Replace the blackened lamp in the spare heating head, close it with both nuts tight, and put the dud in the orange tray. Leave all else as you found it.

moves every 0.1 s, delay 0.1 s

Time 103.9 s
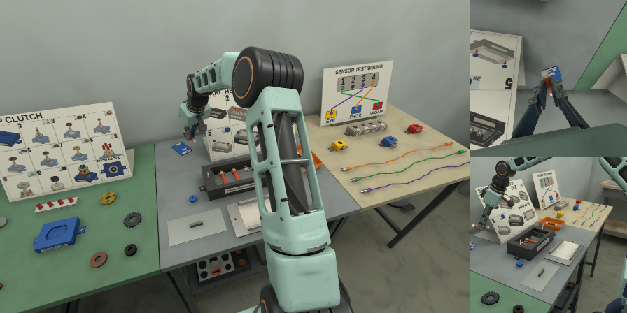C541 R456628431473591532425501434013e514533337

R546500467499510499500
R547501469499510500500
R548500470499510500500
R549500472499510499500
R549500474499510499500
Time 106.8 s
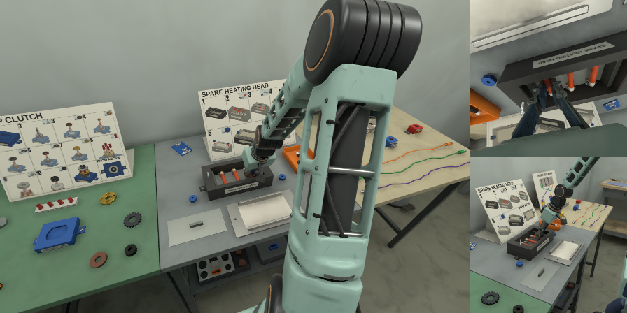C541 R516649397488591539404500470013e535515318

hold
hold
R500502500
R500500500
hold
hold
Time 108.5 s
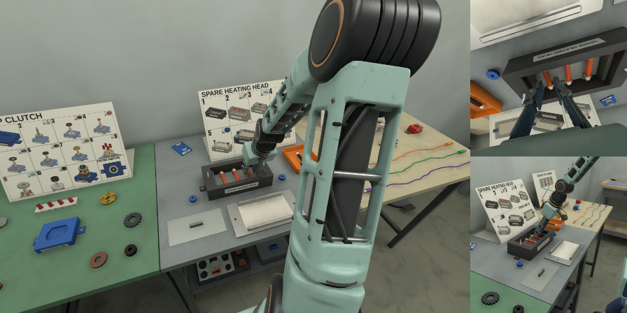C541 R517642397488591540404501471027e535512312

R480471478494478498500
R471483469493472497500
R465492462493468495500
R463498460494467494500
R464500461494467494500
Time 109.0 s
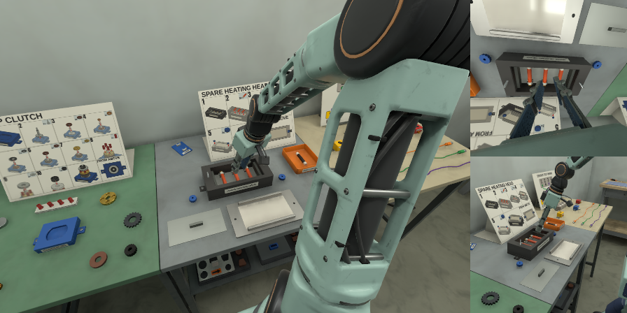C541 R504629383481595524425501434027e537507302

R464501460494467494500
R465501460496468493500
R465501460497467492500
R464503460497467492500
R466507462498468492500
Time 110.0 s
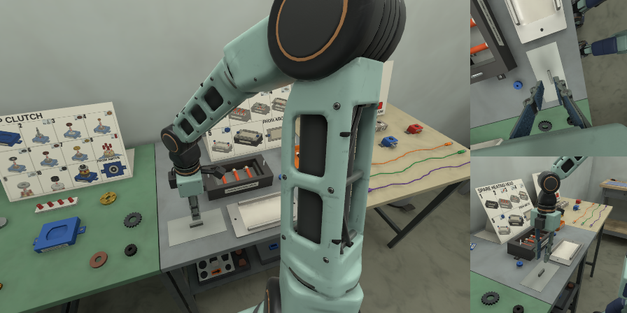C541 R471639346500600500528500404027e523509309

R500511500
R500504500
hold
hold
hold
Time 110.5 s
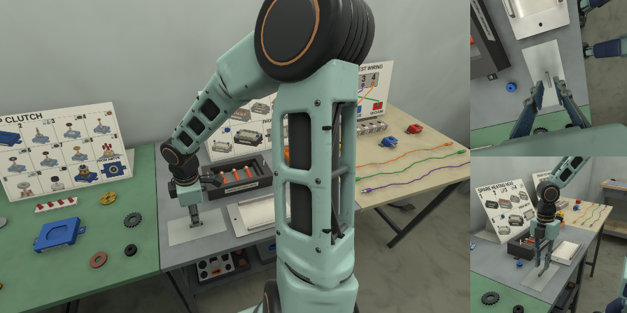C541 R470645345500600500529500404027e521512313

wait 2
R499505501
R499510501
R499515500
R500516500
R500513500
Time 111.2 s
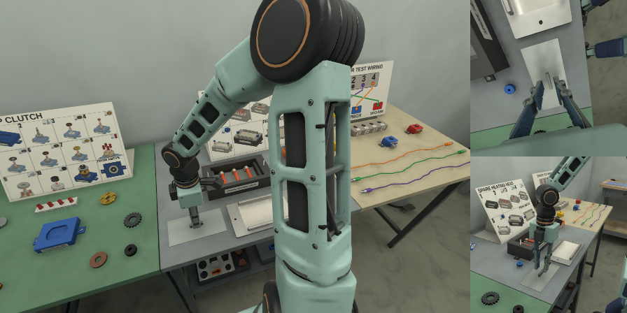C541 R470649346499600500529500404027e519513315

R500507500
hold
hold
hold
R500500500500499500473
hold
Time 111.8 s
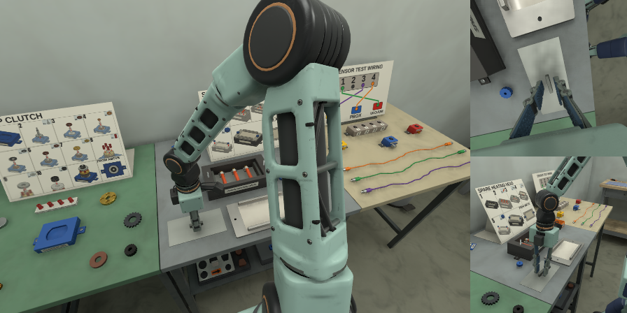C541 R470653346499600500529500404027e518515318

R500500500500500500500
hold
hold
hold
hold
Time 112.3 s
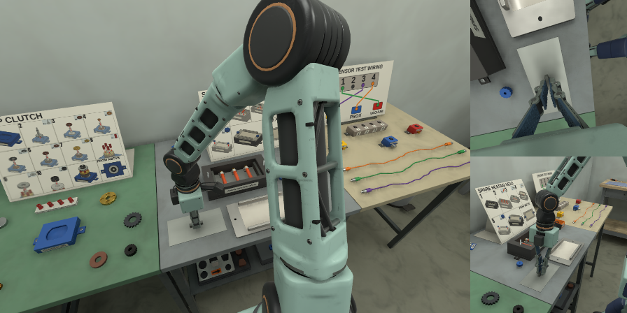C541 R470653346499600500530500405007e518515318

hold
hold
hold
R500494500
R500487500
R501476500
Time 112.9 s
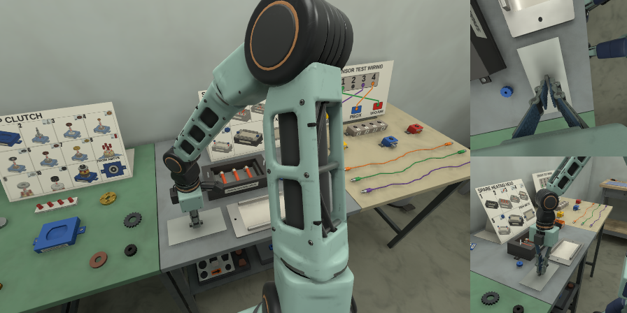C541 R470651346499600500530500405007e518515317

R502465503
R506458510
R511458517
R518465528e517495490
R524477536
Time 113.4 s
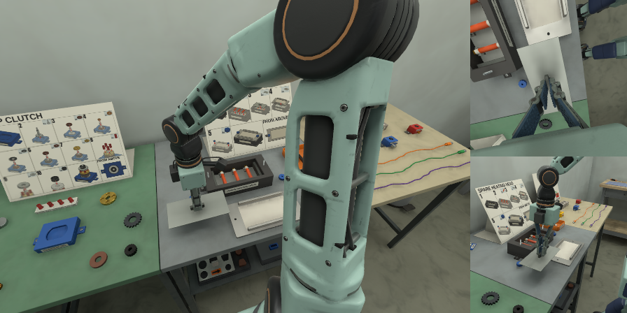C541 R473631351499600500530501405007e524508306

R529489542
R530496544
R529499544
R529500543
R530500543
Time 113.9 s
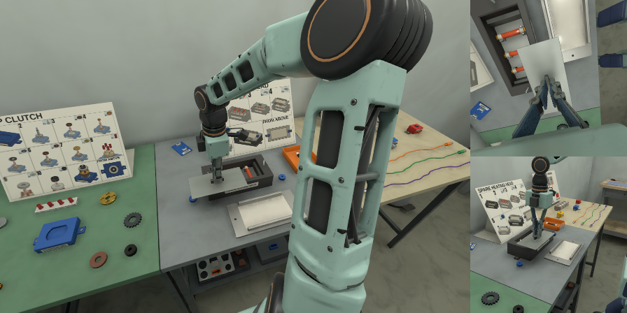C541 R489627373499600499530499405007e533512312

R529501543
R526507539
R523513533
R515517521
R506518509
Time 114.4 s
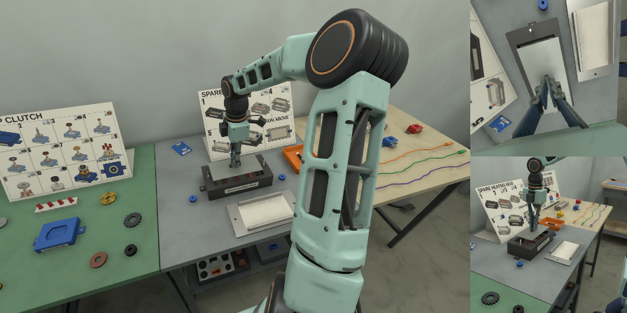C541 R503631394500600499530499404007e539521324

R500514502
R499508500
hold
R500500499
hold
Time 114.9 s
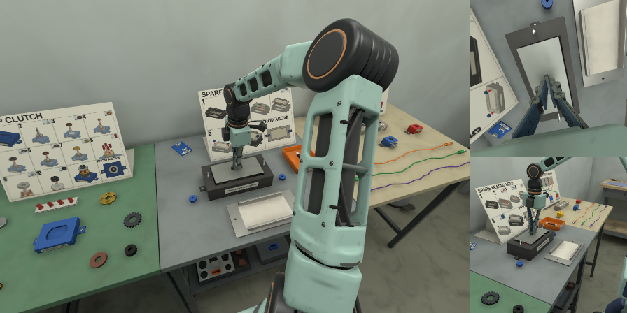C541 R504636395500600500530500405007e540524327

hold
hold
R500502500
R500504499
R500506499
R500505500
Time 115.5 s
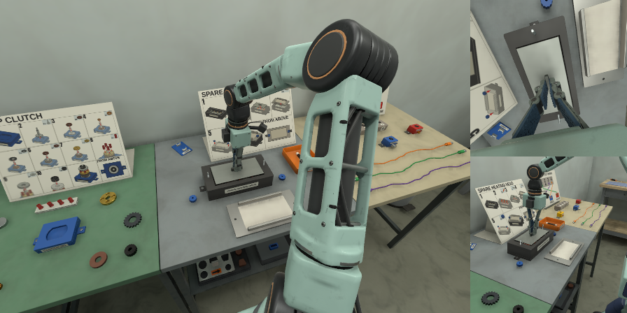C541 R504637395500600500530500405007e540524328

R500504500
R500502500
R500501500
hold
hold
hold
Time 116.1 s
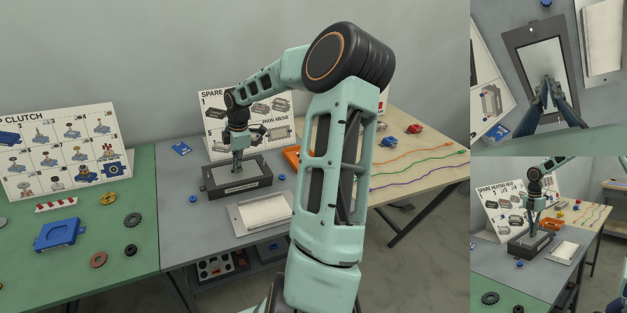C541 R504639395500600500530500405007e540525328

R500504500
R500508500
R500509500
R500506500
hold
hold
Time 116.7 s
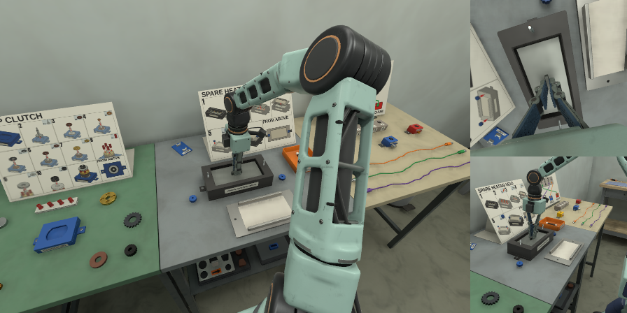C541 R504643395500600500530500405007e540526330

R500501500500500500520
hold
hold
hold
R500498500
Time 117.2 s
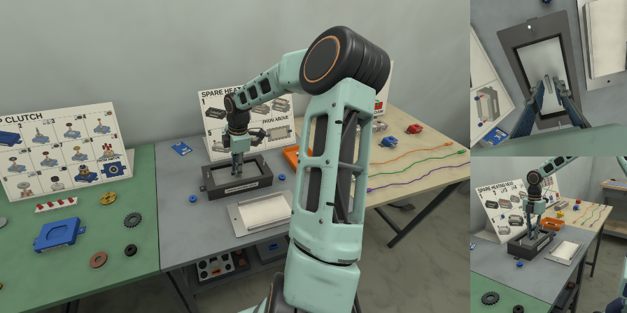C541 R504643395500600500530500405027e540526330

R500493500
R500487499
R502477497
R506470491500500501540
R515474478500500501540e510479472
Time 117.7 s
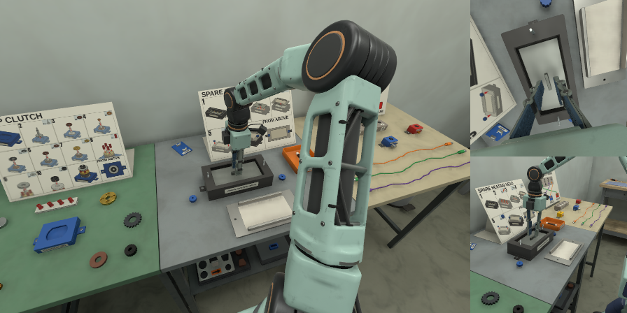C541 R504637394500600500530500405027e540524327

R525483465500500500540e512477465
R530492458500500500540
R531498456499500500540
R532505455499500500540
R530511457499500500540
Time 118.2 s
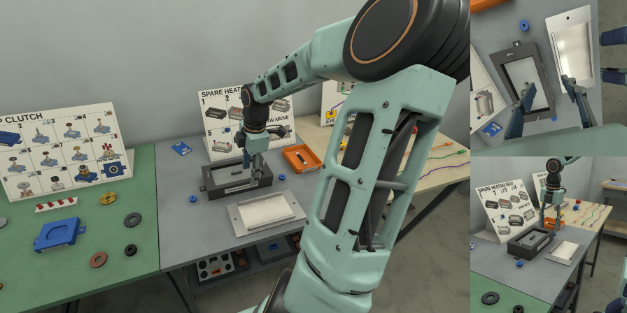C541 R517629376499600501530501405072e544511308

R526523463499500500540
R519532472499500500527
R511533484
R504528493
R501518499
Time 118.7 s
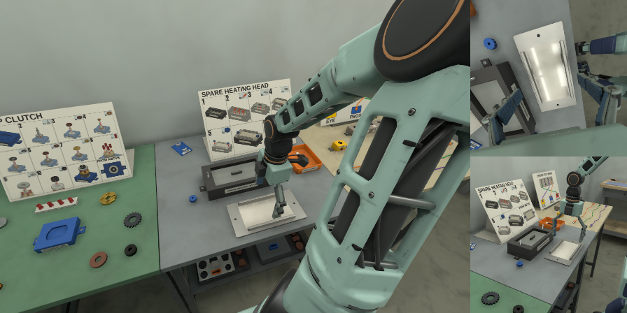C541 R528640359499600500530501404128e547508301

R500509500500500499500
hold
hold
hold
hold
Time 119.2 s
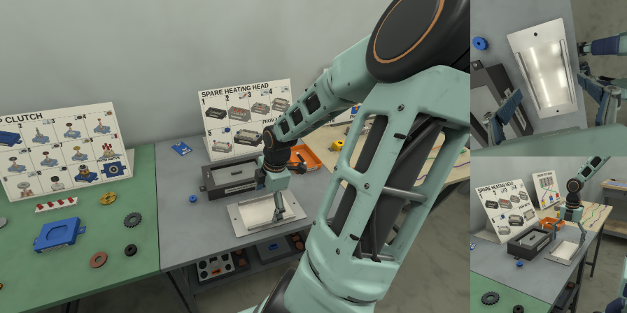C541 R529647358499600500530500405128e548510305

hold
R501505501
R502510501
R501515500500501500500
R500517499
R500513500
